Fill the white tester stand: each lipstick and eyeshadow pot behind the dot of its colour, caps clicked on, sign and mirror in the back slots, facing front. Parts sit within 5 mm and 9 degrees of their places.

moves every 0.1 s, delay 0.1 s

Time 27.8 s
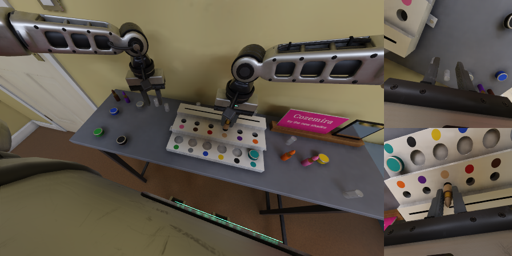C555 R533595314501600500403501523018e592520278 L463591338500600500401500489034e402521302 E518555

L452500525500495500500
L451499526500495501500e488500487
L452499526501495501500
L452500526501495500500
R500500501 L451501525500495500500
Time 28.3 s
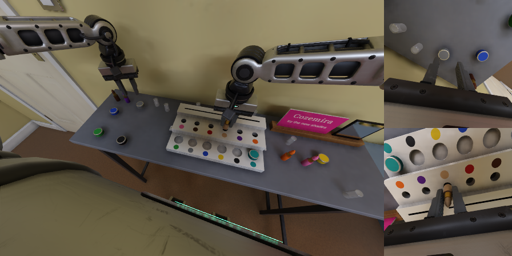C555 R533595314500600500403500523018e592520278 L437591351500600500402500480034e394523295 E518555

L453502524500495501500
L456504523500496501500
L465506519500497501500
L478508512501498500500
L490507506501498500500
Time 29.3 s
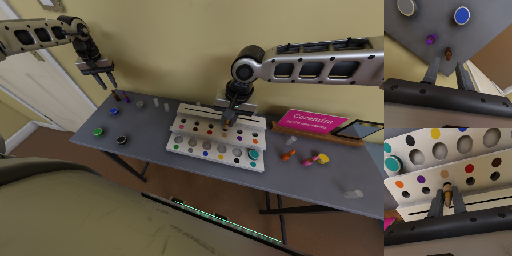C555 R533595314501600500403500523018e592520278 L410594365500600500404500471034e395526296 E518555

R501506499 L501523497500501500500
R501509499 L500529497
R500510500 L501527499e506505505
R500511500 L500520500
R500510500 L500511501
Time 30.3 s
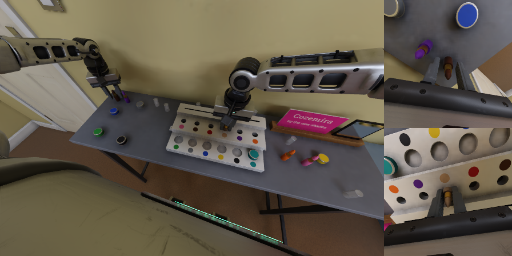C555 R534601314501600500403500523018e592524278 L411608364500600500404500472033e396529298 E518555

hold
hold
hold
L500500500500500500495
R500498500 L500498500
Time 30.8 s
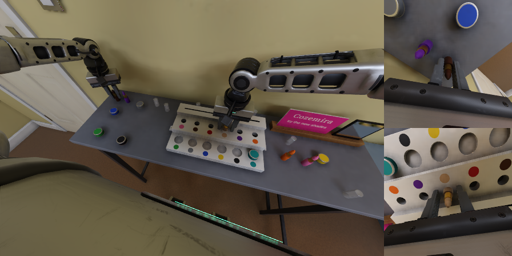C555 R534601314501600500403501524035e592524278 L411608364500600500404500472018e396529297 E518555

R500487500 L500489500500501500500
R500474500 L501477499500502500500
R502459499e504475494 L505462498500504500500
R505450497 L511454495500506500500
R517459492500499500500 L523459490500507500500
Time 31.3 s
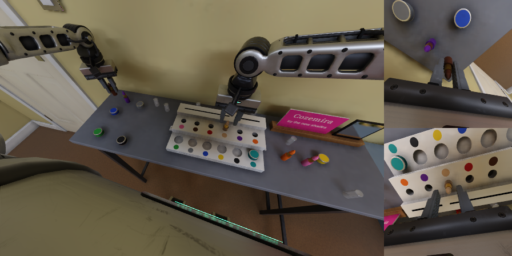C555 R534588314500600500403500524035e593518277 L412596363500600500403500476018e394527295 E518555

R530477485 L535471484499507500500
R542496481 L543486480499506501500
R548509478 L548497478500506500500e503495503
R550515476 L549503477500507499500e505494505
R551515476 L550503477500507499500
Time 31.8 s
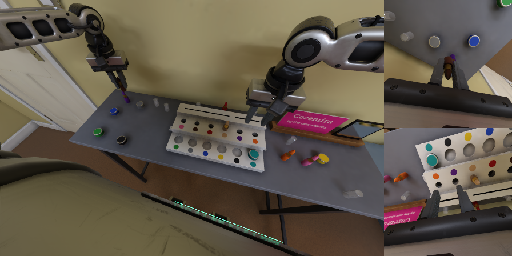C555 R554582305500600501403500523035e609513264 L433586354499600501401500488018e393523294 E518555

R551515476e531508457 L550503477499506500500
R550515476499500500500e527509456 L549504477499506500500
R547514477e522510457 L549503478500507499500
R543515479e518511459 L549503477500507499500
R528516486e510509474 L549503477500507500500
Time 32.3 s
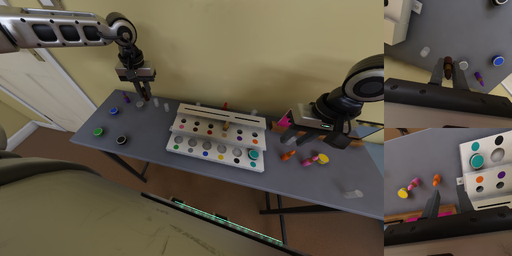C555 R580590292500600500403500523035e625519241 L459588342500600500400500501018e400520301 E518555

R513516494 L550503477500507500500
R504509499 L549504478500506499500
R501503500 L549503478499506499500
L549503477499507500500
L549503478500507500500
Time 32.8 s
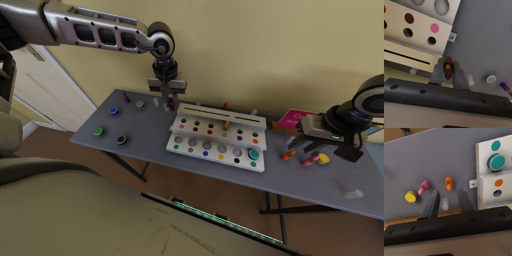C555 R586595289500600500403500523035e628522234 L486590330500600500401500513018e416518312 E518555

L546505479500506499500e542497514
L541507481500505499500e539499511
L528510487500504500500
L515511493500503500500
L505507498
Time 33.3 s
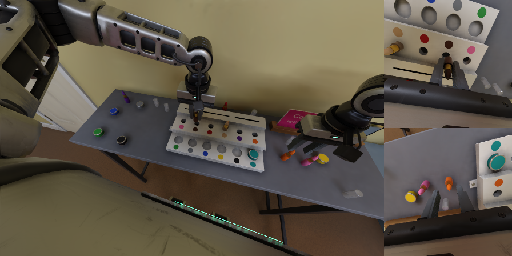C555 R586595289500600500403500523035e628522234 L506594321499600500403499523018e436519319 E518555

hold
L500500500
hold
R500502500 L500501500
R499511501 L499503500
R499522501 L499506499
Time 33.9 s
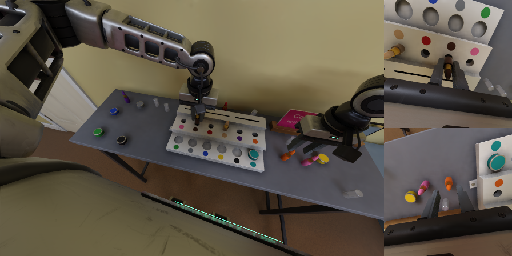C555 R586596289500600500403500523035e628522234 L507595320500600500403500523018e438520319 E518555

R499527501 L500508499
R500527500 L500510500
R500520500 L500510500
R500512500 L500510500
R500505500 L500506500
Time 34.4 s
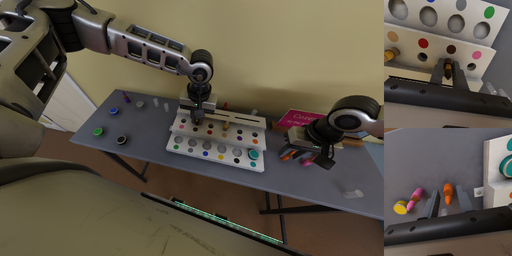C555 R585608290500600500403500523035e627527237 L507600320500600500403500523018e439522320 E518555

hold
hold
hold
R500500500500500500480 L500500500501499500517
hold
L500500500500500500500
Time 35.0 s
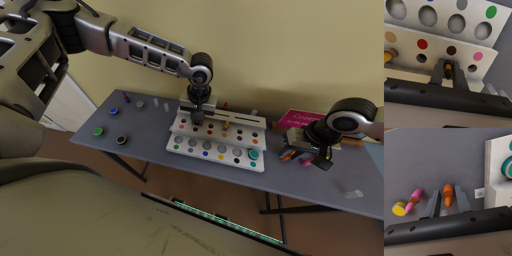C555 R585609290500600500403500523019e627527237 L507601320500600501403499523027e439523320 E518555

R500500500500500500495
R499495501500500500495 L500494500
R497486502 L500482500500499500500
R489478507 L499467501500497500500
R478474516e492486520 L498453501500494500500
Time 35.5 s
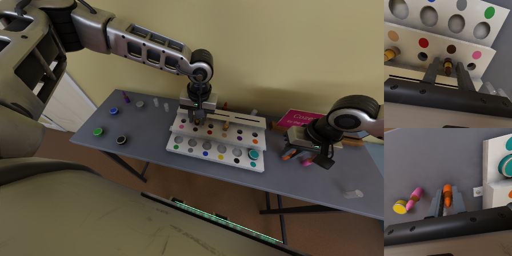C555 R585606290500600500403500523018e627526237 L507598320500600501402499522035e438521320 E518555

R469475523e485486533 L490453505500493500500
R464480526e481487537 L478464511500493500500
R462486527 L465482518500493500500
R464491526 L456498522499492500500
R472497520 L451507525499492500500e460506485
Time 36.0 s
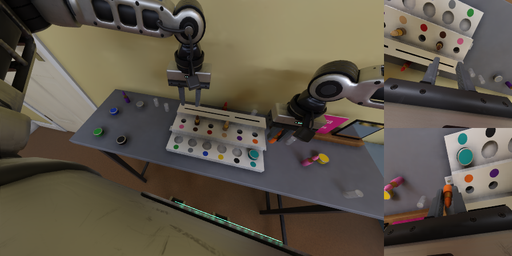C555 R569595302500600500403500523018e618520254 L498578325500600501401500510035e427513315 E518555

R483503512 L450509525500493500500
R492505506 L450509525500493500500
R497503502 L449509525500493501500
L450509525500493501500
R500500500 L450509525500493500500
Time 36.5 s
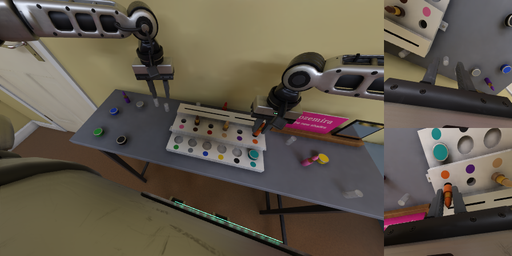C555 R560595308500600500403500523018e612521262 L471582338500600500400500497035e407518306 E518555

L450509526500492500500e479507483
L450509526501492501500e484505486
L451509525501493501500e487506488
L450509525500493500500e490504490
L451509525500493500500
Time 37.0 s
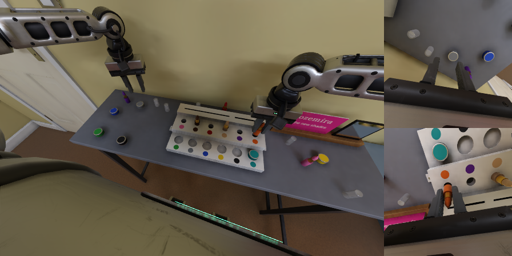C555 R560595308500600500403500523018e612521262 L444587351500600500401500483035e397522298 E518555

L454509523500493500500
L464511518500494501500
L480514510501496501500
L493512504
L498506501500499500500
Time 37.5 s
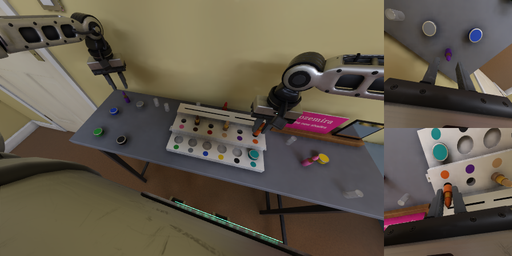C555 R560595308500600500403500523018e612521262 L424593361500600500404500472035e395524296 E518555

hold
hold
hold
hold
R500503500 L501511500
R500506500 L502523499
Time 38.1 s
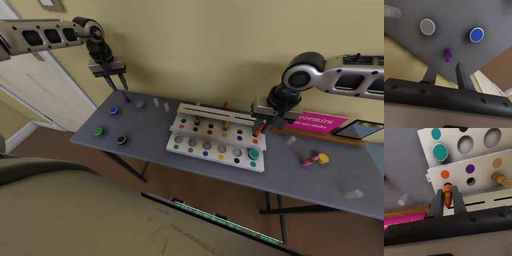C555 R560595308500600500403500523018e612521262 L423595361500600500404500471035e395525296 E518555

R500509500 L501529499
R500509500501500500500 L500527500
R500510500 L500520500
R500511499 L500512500
R500507500
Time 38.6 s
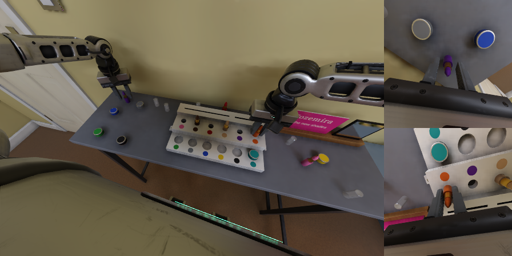C555 R560599308500600501403500523018e612523262 L424607361500600500404500471035e397529298 E518555

R500502500
hold
L500500500
R500500500500500500517 L500500500500500500480
hold
hold
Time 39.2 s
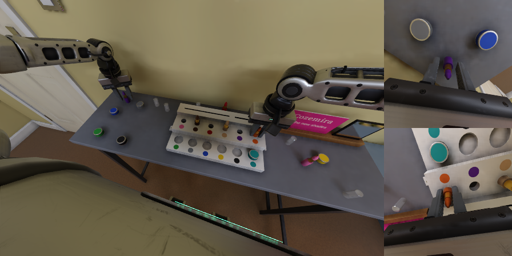C555 R560601308500600501403500523027e612524263 L424608361500600500404500471035e397529299 E518555

L500500500500500500495
R500498500 L501498500
R500490500 L503489499500501500500
R500479500 L508479496500503500500
R501464499e502480494 L523476490500504500500
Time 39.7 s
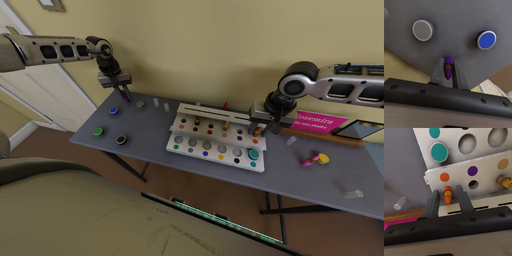C555 R560598307500600501403500523035e612523262 L425605361500600500404500472018e397528298 E518555

R503455498 L538478484500505500500e502488501
R511457494 L547483481500505500500e506491506
R520468489 L550488479500505500500e509492508
R531488484 L551492478500506500500
R539507479 L550491479500506500500
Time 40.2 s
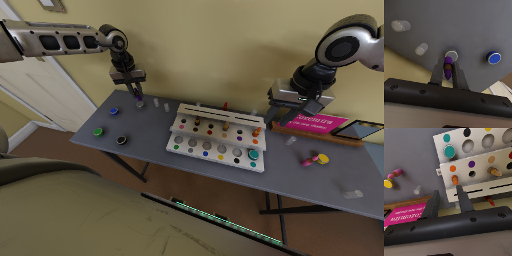C555 R566579304500600501403500523035e616513255 L447596352500600501402500481018e399524300 E518555

R544515476 L550490479499505500500
R544516476 L550491479499505500500
R543516477e516509459 L551491479500506499500
R543516477 L550491479500506499500
R540516478 L550491479500505500500
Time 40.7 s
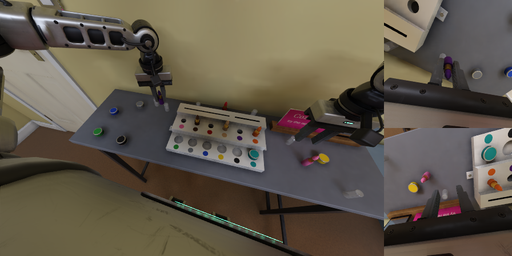C555 R589586292500600501403500523035e627519234 L474591341500600500400500492018e409521308 E518555

R535517480499500500500 L550491479500505500500e536491517
R522516488 L551491479500506500500e538489515
R510513495 L550491479500506499500
R502508499 L550491480500506499500
L550491479499505500500
